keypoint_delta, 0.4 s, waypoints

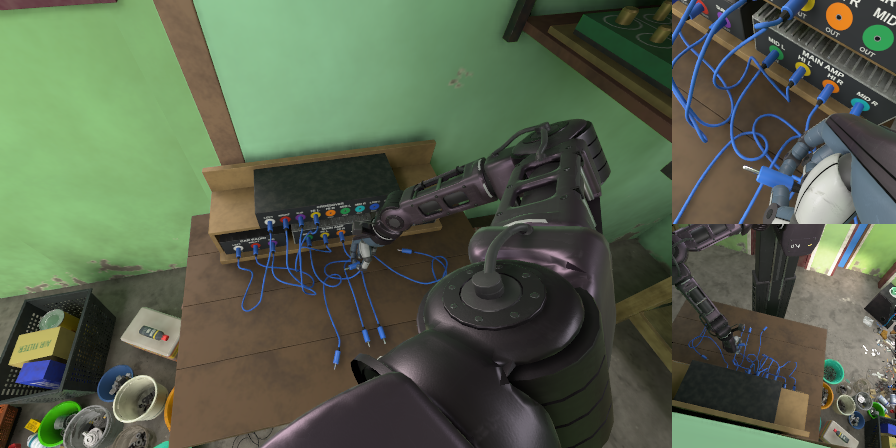R 49 646 339, -19 79 -59, -29 53 80, 1, tips 14 29 90, 16 48 91, 6 37 53, -9 36 47, -18 35 42. Base. Head -41 54. Camera 744, 0 81 59, 100 0 0

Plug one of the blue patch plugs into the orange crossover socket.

R519494502422486526439484518t502513493i502488492m500500500r500500500l500500500 B500500500 E500500
